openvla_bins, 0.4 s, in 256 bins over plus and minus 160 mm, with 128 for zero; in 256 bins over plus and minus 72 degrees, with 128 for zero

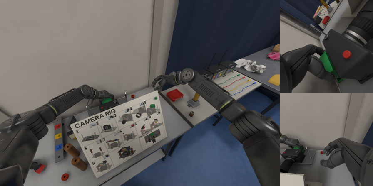R 88 -37 662, -66 64 39, -24 -67 70, 20, tips 12 23 105, 20 55 105, 5 56 105, -9 33 56, -19 34 49. L -231 60 799, -3 53 84, -88 38 -27, 65, tips 13 0 105, 20 -78 106, 6 -78 106, -8 -36 47, -19 -35 43. Base. Camera 1466, 0 -72 -70

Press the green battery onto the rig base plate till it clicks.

128 128 128 128 128 128 64 128 128 128 128 128 128 128 128 128 128 128 128 128 128 128 126 133 132 128 128 128 158 128 128 128 128 128 128 128 128 128 128 128 128 128 128 128 128 128 128
